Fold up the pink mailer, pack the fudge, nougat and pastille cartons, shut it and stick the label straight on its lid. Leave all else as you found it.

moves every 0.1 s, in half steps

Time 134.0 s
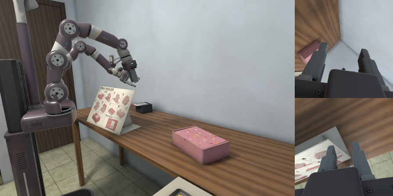C512 R479528521529594517551500414030e405457479 L480538587587545482549418530057e382469571

L500498496 B485549506
B487543505
B489537504
B491530503
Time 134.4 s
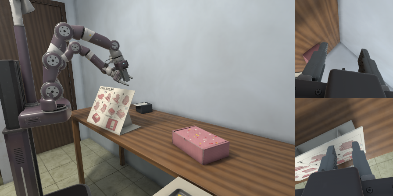C512 R466528536529594517552500415030e392457494 L465538602588545483548418531057e367469586

B493523503
B496516502
B498509501
hold
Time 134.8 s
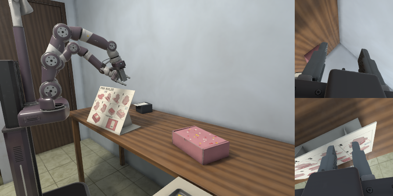C512 R462528541529594517552500415030e386457499 L461538607588545483548418531057e361469592

hold
hold
hold
hold
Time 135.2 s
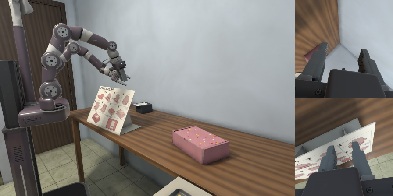C512 R462529541529594518553500415030e386457499 L461538606588545484548418531057e361469592

hold
hold
hold
L502536512
L507576528500502500500
